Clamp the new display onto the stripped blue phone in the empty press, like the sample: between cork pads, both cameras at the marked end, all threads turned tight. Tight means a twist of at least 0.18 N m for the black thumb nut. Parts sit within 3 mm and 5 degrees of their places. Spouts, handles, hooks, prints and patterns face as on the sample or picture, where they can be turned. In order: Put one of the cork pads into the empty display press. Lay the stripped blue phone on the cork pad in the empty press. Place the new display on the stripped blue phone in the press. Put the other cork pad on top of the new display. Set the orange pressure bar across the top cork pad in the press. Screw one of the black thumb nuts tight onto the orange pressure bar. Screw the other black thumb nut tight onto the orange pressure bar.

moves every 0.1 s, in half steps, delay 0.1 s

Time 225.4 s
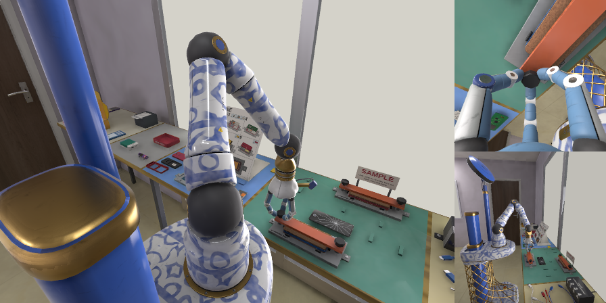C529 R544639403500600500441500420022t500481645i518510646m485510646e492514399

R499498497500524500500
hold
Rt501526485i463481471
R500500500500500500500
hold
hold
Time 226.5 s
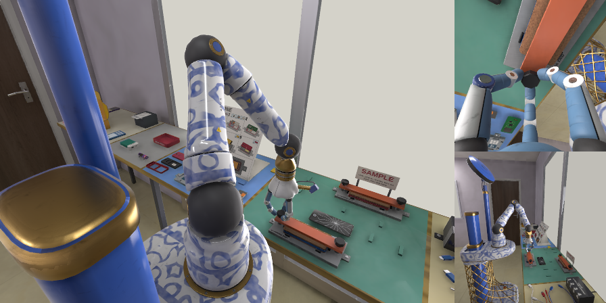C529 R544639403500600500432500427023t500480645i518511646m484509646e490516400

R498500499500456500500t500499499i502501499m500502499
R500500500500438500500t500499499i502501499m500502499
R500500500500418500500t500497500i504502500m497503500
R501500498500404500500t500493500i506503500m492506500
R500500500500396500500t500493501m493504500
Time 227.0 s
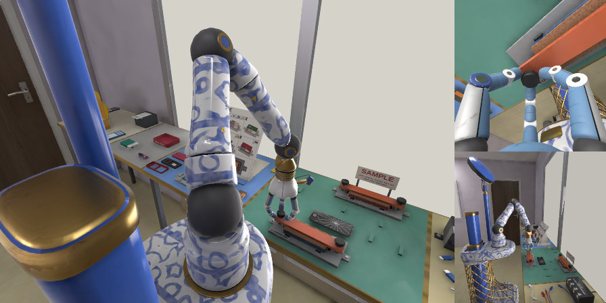C529 R544639403500600500482500402031t500476645i521513646m481511646e494512396

R500498500500396500500t500496501i503502500
R500498500500396500500
R501500498500394500500i500500501m499500501
R500500500500394500500
R500500500500396500500e524492482
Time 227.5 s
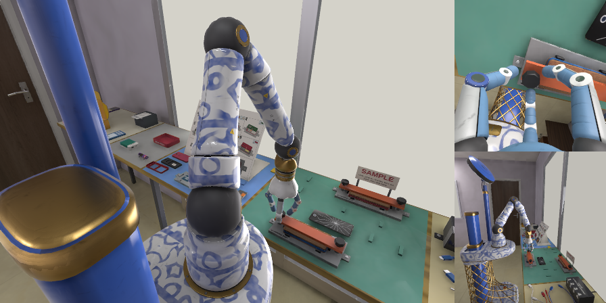C529 R544639403500600500572500430043t500471646i525515646m475515646e503508389

R500500500499396502500
R500500500499394502500
R500498500502396501500
R500498500500396500500
R501500498500394500500
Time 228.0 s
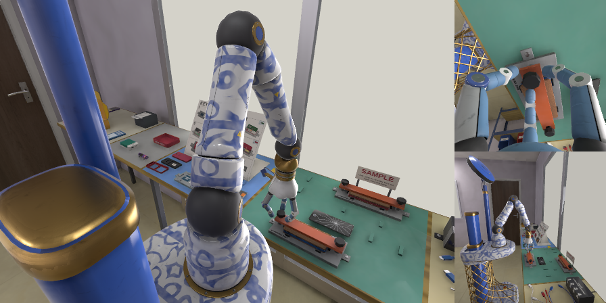C529 R544639403500600500598500520043t500471646i525515647m474515647e509505384

R500500500499394502500
R500500500499396502500
R500500500500394500500
R502500501500396500500
R500500500500396500500
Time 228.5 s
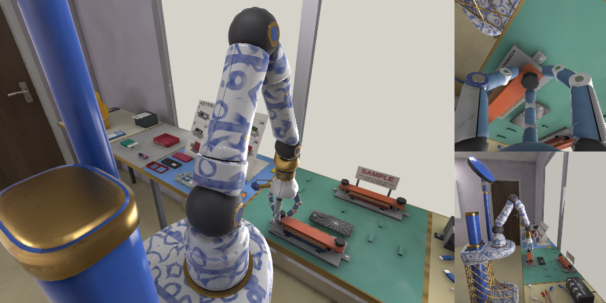C529 R544639403500600500537500593043t500471646i525515647m474515647e515504379

R500500500500396500500
R500498500499396502500
R500498500499396502500
R500500500500396500500e515500488
R500500500502394501500
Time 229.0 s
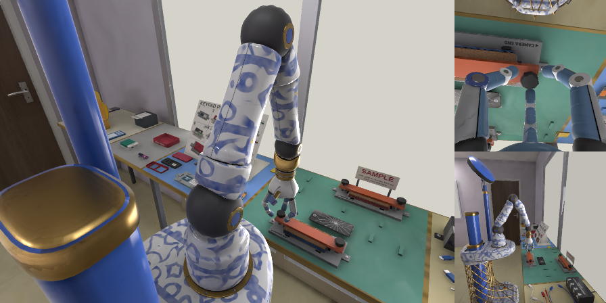C529 R544639403500600499444501583042t500471646i525515647m474515647e521504375

R500500500500396500500
R500500500500396500500
R500500500500396500500
R500500500500396500500
R501500498499396502500
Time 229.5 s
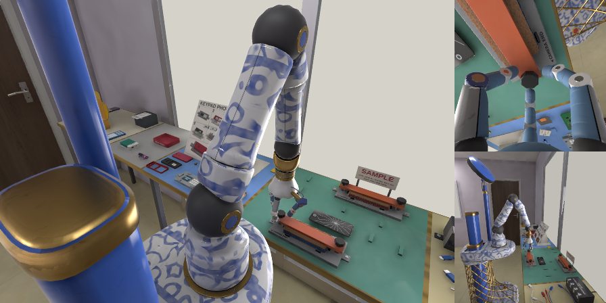C529 R544639403501600500400501499042t500471646i525515647m474515647e526504371

R498500499499396502500
R500500500502402501500
R500500500502440501500
R500500500500478500500
R500500500
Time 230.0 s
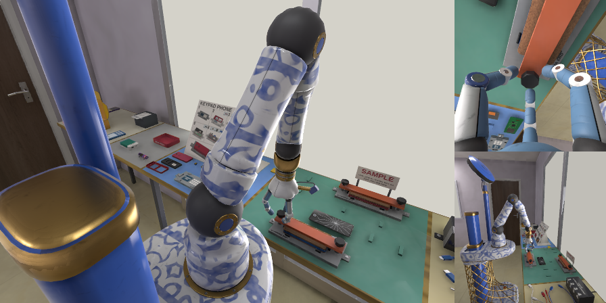C529 R544639403500600500428500430042t500471646i525515647m474515647e532505366

hold
Rt500502501i497498500m503498500
R500500500500504500500t500504501i495497500m505497500
R500500500500510500500t500505500
R500498500500522500500t500506500i495497500m505497500
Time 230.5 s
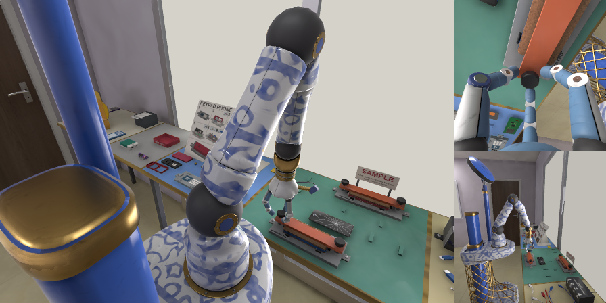C529 R544639403500600500427500432036t500473647i522513647m477513647e532505366

R500498500500538500500t500506500i495497500m505497500e483496511
R500500500500568500500t500506500i495497500m505497500
R500500500500596500500t500501500i495497500m505497500
R498500499500606500500t500503499i497499499m502499499
R498500499500610500500t500514494i483491491m516491491
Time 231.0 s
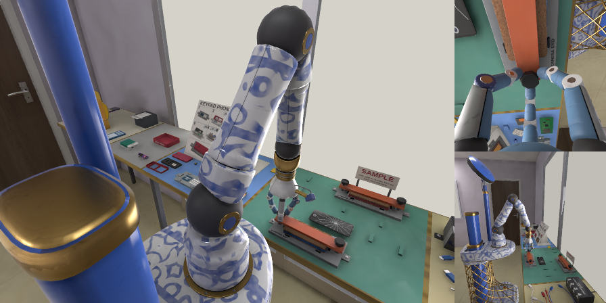C529 R545639403500600500401500484026t500478648i518510648m482510648e528504369

R500500500498610499500t500526486i471484479m529483479
R500500500498610499500t500533479i463479469m537479469
R498498499500608500500
R498498499500608500500
R498498499500610500500t500531481
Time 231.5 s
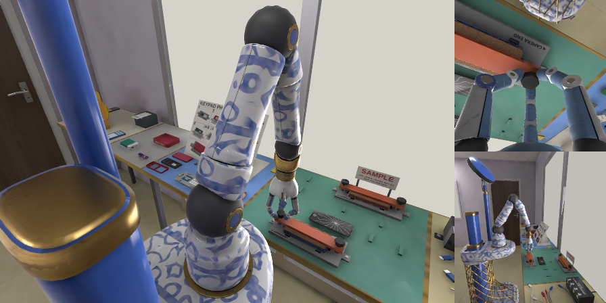C529 R545640403500600500435500576022t500481646i516510646m484510646e523504374

R498496499500610500500
R498496499500608500500
R498496499498610499500
R498496499498608499500
R498496499500610500500e472502520
